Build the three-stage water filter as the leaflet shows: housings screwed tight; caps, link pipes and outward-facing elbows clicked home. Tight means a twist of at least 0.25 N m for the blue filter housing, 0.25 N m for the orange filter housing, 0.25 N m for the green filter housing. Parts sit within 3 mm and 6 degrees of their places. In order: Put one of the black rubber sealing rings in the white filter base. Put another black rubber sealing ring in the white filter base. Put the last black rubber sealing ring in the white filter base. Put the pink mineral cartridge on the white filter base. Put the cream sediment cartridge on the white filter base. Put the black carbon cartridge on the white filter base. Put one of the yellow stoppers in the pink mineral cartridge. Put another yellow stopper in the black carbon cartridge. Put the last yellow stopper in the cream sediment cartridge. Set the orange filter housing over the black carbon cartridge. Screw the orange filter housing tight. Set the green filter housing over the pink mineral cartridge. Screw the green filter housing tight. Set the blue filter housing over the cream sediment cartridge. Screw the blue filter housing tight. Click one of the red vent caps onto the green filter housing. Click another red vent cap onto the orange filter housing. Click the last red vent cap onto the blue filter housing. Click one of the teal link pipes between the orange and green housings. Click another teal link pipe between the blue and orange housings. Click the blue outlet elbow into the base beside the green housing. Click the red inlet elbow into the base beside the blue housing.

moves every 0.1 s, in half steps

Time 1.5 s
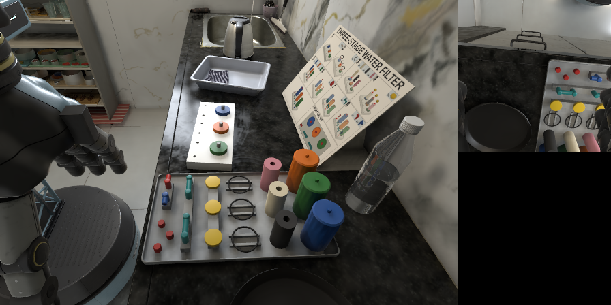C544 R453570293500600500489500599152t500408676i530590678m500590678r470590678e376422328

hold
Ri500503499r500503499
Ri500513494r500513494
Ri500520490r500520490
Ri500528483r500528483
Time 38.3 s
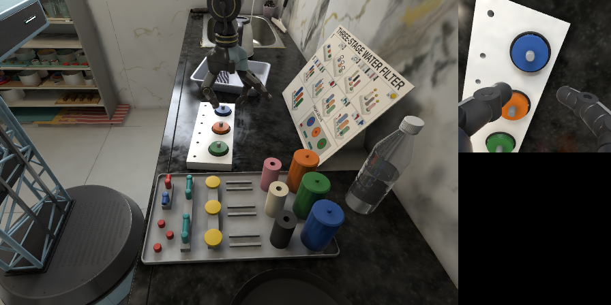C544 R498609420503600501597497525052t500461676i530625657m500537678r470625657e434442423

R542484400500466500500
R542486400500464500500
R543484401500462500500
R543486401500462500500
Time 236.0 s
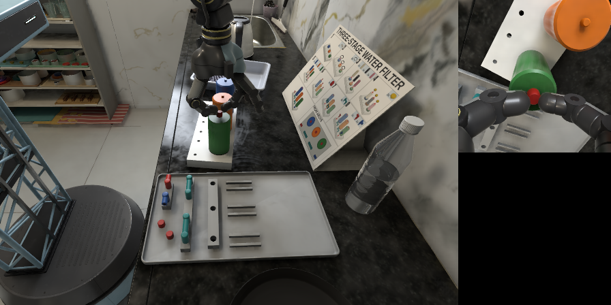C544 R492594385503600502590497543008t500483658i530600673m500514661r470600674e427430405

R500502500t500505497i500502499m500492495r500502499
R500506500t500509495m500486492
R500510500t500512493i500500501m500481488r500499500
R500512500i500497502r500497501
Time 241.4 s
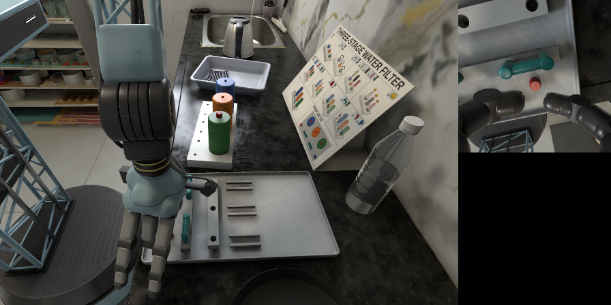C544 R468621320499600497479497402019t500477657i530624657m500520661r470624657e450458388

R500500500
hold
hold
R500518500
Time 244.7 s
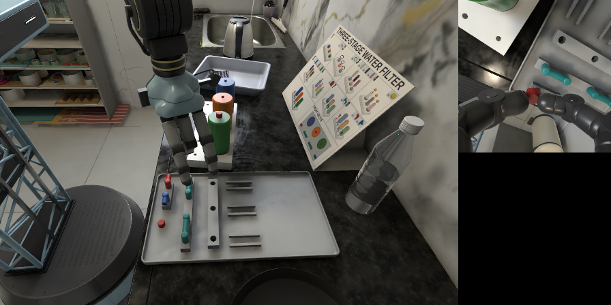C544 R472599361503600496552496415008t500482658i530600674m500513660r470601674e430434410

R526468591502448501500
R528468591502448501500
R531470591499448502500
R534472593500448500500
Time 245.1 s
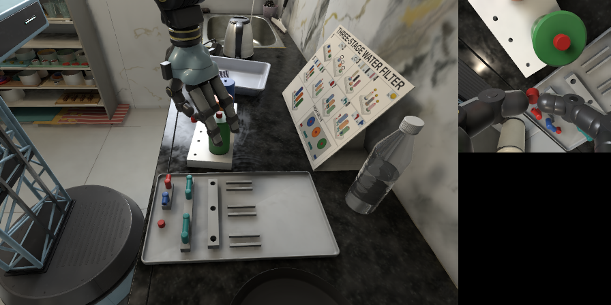C544 R479592379503600497580496440008t500482658i530600674m500513660r470601674e422429418

R535476596502452501500e478492539
R540480593502454501500
R545486589500458500500
R552494587500464500500
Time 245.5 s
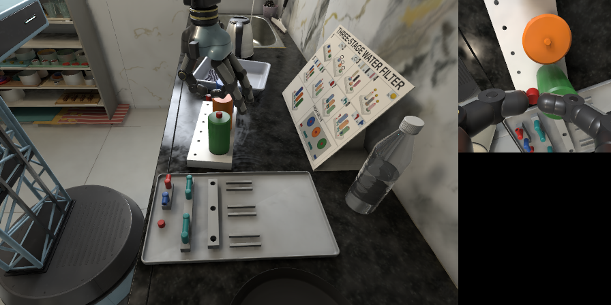C544 R487589398503600498595496467008t500482658i530600674m500513660r470601674e419428425

R548500574500472500500
R538504558500480500500
R523504535501488498500
R511500515
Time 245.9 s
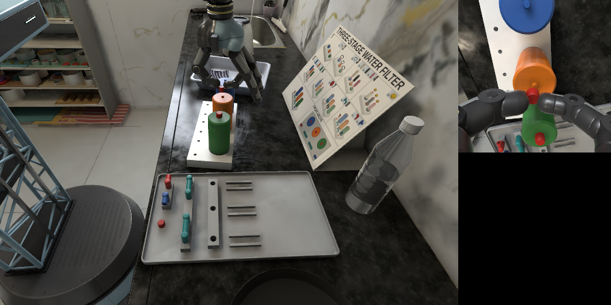C544 R494589408503600499598497480008t500482658i530600674m500513660r470601674e420431430

hold
hold
hold
R501510498
R503520500
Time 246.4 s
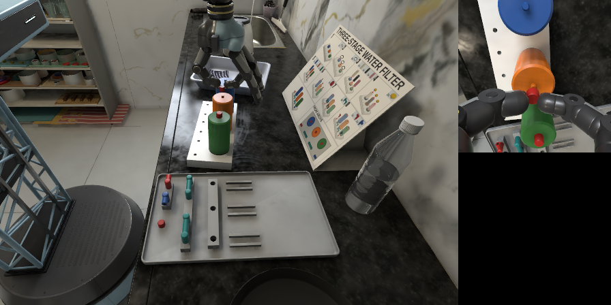C544 R494590408504600499598496480008t500482658i530600674m500513660r470601674e421431430

R503526500
R502520501
R500510500
hold
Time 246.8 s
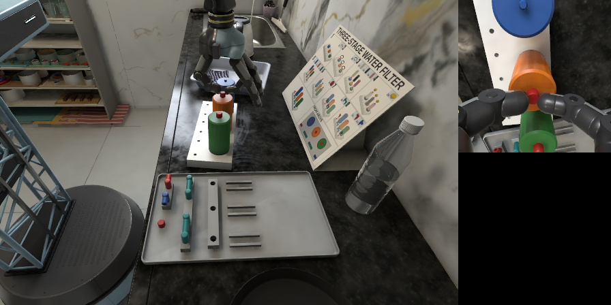C544 R494594408504600499598496480008t500482658i530600674m500513660r470601674e423434430

hold
R500504500t500504497i500502499m500494497r500502499
R500508500t500508495i500503499m500489494r500502498
R500512500t500512493i500501500m500483490r500501499
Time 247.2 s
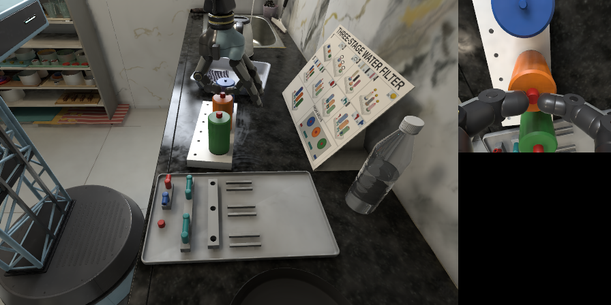C544 R494594408504600499598496480008t500482658i530600673m500513660r470602674e424434430

R500512500i500497502m500482490r500499500
R500512500i500495503r500495502
Ri500495502r500494503
Rr500494503
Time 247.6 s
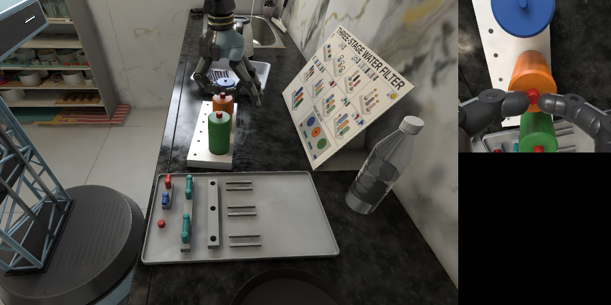C544 R494595408504600499598496480008t500482657i530598675m500513660r470598674e424434429

hold
Ri500499501
R500508500t500509495i500498501m500485492
R500504500t500508496m500488494r500499500
R500498500t500506497m500490496
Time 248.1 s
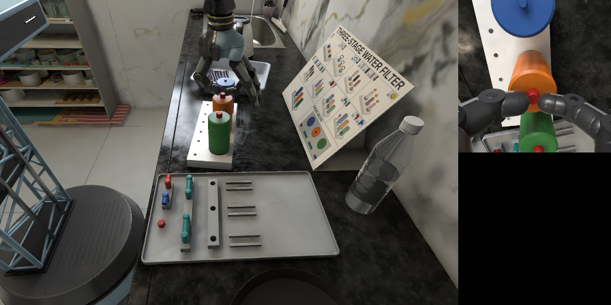C544 R494595408504600499598496480008t500482657i530594677m500513660r470594676e424434429

R500492500t500505498m500492497
R500490500m500493497
Rt500504498m500494497
Ri500501499m500495497
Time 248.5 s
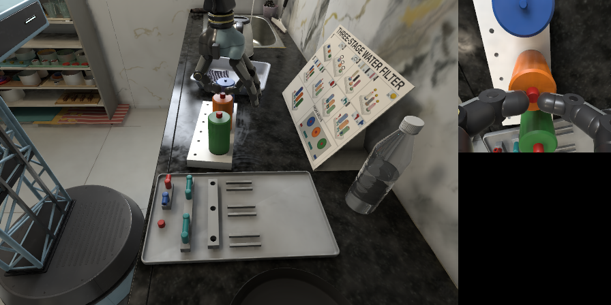C544 R494594408504600499598496480008t500482658i530594677m500513661r470594676e423433429

Rt500503498i500502499r500502499
Ri500504498r500504499
Rt500502499i500503499m500497498r500503499
R500496500t500501499i500499500m500499499r500499500
R500494500t500498500i500506497m500505501r500505497
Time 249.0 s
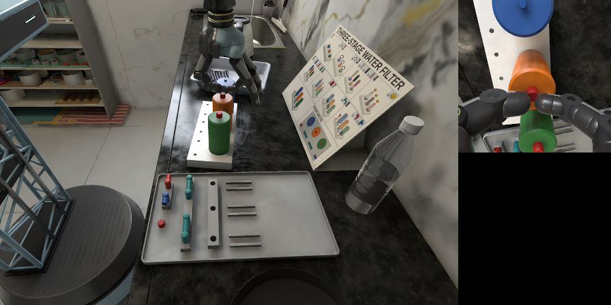C544 R495593408504600499598496480004t500483657i530596675m500511659r470596675e423433429

R499490502t500494501i500515491m500508501r500516491
R499490502t500493501i500520488m500509501r500517490
R500492500t500496500i500519488m500506500r500516489
Ri500514490r500513490
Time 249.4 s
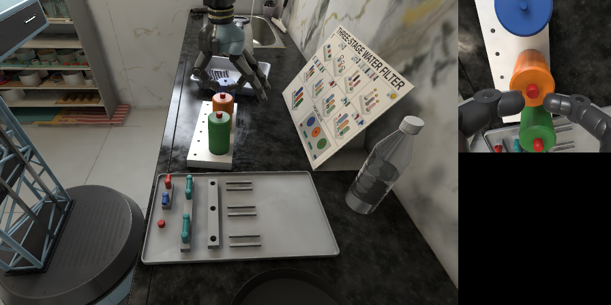C544 R495591408504600499598496480019t500477658i530618662m500520660r470615664e422432429

R500500500i500508493
Ri500504496r500506496
Rr500504497
R500492500i500502499e494500508
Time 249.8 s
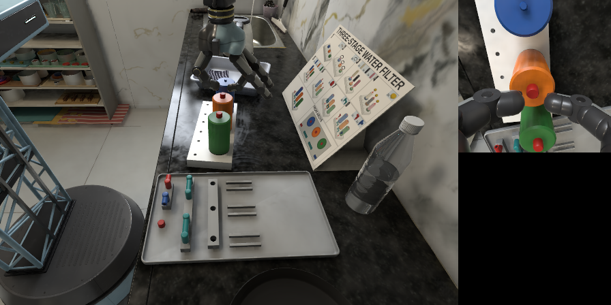C544 R494591408504600499598496480020t500477657i530624657m500520660r470624658e422432429

R498480499
R496472489500502500500r500503497
R489476470500504500500
R481488445500508500500
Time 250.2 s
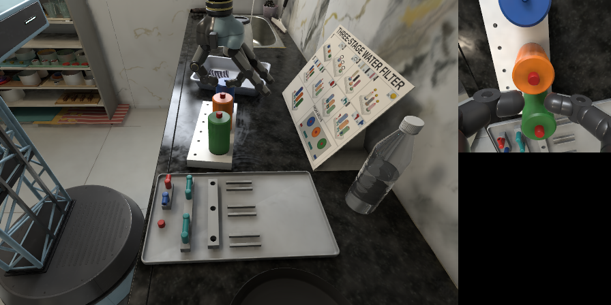C544 R494587406504600499598496478020t500477657i530625657m500520660r470622660e419430429

R470500423500512500500
R463508407500516500500
R461514397498518499500
R461518397498520499500
